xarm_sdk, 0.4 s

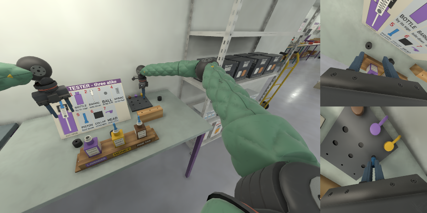R 986 -285 69, 0 0 -100, 87 -50 0, 8. L 720 203 212, 0 0 -100, 34 -94 0, 54. Base. Camera 146 -38 540, 73 -36 -58, -44 -90 1
right.set_servo_cartesian([986.5, -285.5, 69.1, 179.9, -0.1, 60.3])
right.set_gripper_position(64)
left.set_servo_cartesian([720.2, 203.5, 211.8, -179.9, 0.2, 20.1])
left.set_gripper_position(415)
base.move(0.0, 0.0, 0.0)

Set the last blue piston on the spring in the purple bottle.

right.set_servo_cartesian([943.8, -244.7, 150.1, 180.3, -0.1, 64.1])
right.set_gripper_position(45)
left.set_servo_cartesian([719.3, 203.6, 212.4, -179.9, 0.2, 20.1])
